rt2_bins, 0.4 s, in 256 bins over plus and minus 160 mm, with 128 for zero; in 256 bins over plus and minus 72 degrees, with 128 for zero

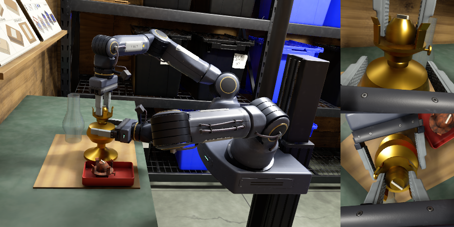R 556 -30 185, 0 0 -100, 49 87 0, 38. L 560 -32 123, 94 -35 -3, -35 -94 0, 99. Camera 526 1060 561, -18 -93 -32, -98 15 11

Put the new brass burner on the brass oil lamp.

0 128 128 122 127 128 99 189 128 128 128 128 128 128 48
